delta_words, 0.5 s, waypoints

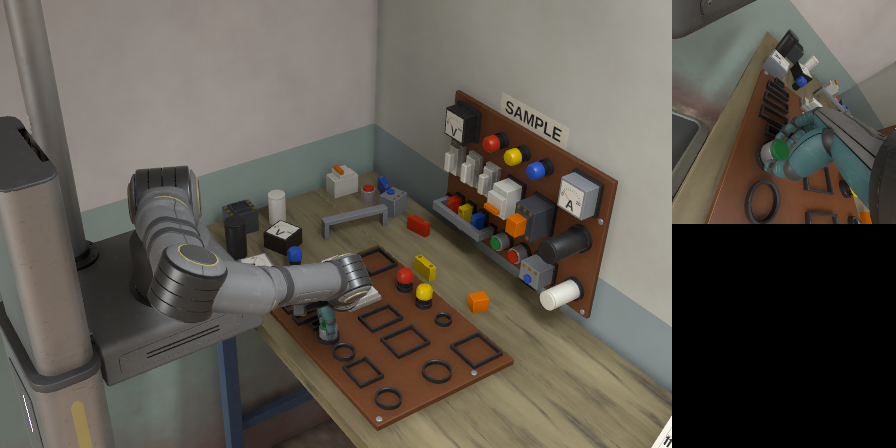R -11 1040 1220, -1 100 0, -17 -1 99, 27, tips 13 19 104, 19 59 105, 3 59 105. Base. Camera 1081, 0 56 83, 100 0 0

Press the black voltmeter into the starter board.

R left 1 up 35 away 60 cw 8 open 24t500486500i499514500m500514500 B500500500
